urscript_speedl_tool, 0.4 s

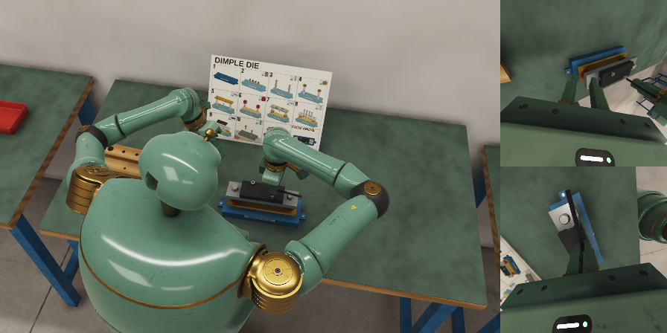R 75 1183 826, 0 100 -1, -32 -1 -95, 5. L -101 1179 955, 44 87 -24, 76 -50 -42, 24. Base. Camera 1352, 0 79 61, 100 0 0

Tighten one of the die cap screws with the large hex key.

speedl(in_tool([0.003, -0.007, 0.011, 0.00, 0.00, -0.48]), a=5) # right
rq_move(255) # right
speedl(in_tool([0.000, 0.000, 0.000, 0.00, 0.00, 0.00]), a=5) # left
rq_move(200) # left
set_base([0.000, 0.000, 0.000])
